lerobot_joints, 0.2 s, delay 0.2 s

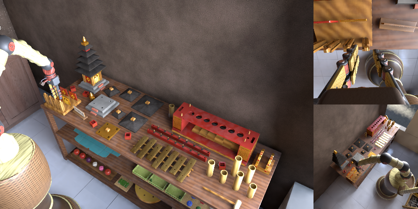R joints -12 28 25 88 0 38 23, 625 126 173, 0 0 -100, -19 -98 0, 34. Torso joints 244. Base. Camera -479 -1124 1422, 68 29 -67, 37 -93 -2
{"j1.pos": -12.0, "j2.pos": 28.5, "j3.pos": 24.9, "j4.pos": 88.0, "j5.pos": -0.3, "j6.pos": 38.3, "j7.pos": 22.9, "grip.pos": 26, "t1.pos": 243.6, "forward.pos": 0.0, "left.pos": 0.0, "turn_left.pos": 0.0}

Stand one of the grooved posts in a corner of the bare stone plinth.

{"j1.pos": -11.7, "j2.pos": 31.6, "j3.pos": 26.1, "j4.pos": 86.6, "j5.pos": 0.4, "j6.pos": 35.4, "j7.pos": 21.5, "grip.pos": 26, "t1.pos": 243.6, "forward.pos": 0.0, "left.pos": 0.0, "turn_left.pos": 0.0}
